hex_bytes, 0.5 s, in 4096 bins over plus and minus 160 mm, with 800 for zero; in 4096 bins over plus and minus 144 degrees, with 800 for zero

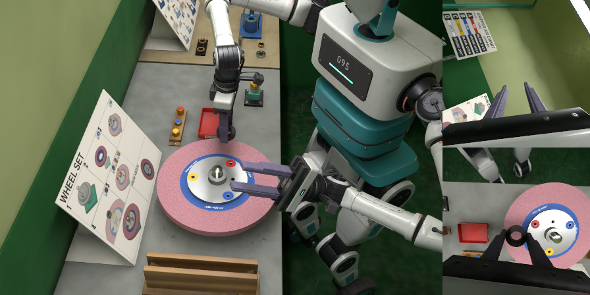R 19 925 973, 0 100 0, -20 0 -98, 55. L 47 740 637, -88 -43 -20, 38 -89 24, 45. Base. Camera 1102, 0 71 70, 100 -1 0

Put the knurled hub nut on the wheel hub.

79CC7E74A7FB80150BA53800800800800800800A5D800800800
